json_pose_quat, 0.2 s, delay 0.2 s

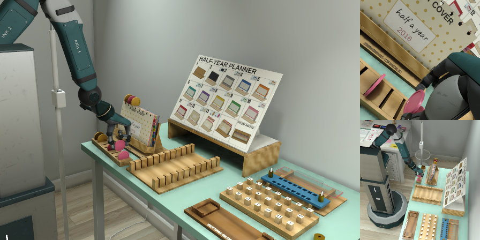R 34 -453 67, -2 0 -100, -6 -100 0, 25, tips 15 19 124, 16 72 125, 7 44 67. Base. Camera -998 163 603, 71 -62 -34, -64 -76 5
{"arm": {"position": [0.034, -0.453, 0.067], "rotation": [0.001, 0.999, -0.032, -0.009], "gripper": 0.025, "thumb": [0.015, 0.019, 0.124], "index": [0.016, 0.072, 0.125], "middle": [0.007, 0.044, 0.067]}, "base": [0.000, 0.000, 0.000]}

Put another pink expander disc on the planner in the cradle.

{"arm": {"position": [0.034, -0.453, 0.083], "rotation": [0.000, 0.999, -0.032, -0.009], "gripper": 0.010, "thumb": [0.015, 0.030, 0.122], "index": [0.017, 0.061, 0.123], "middle": [0.007, 0.044, 0.063]}}
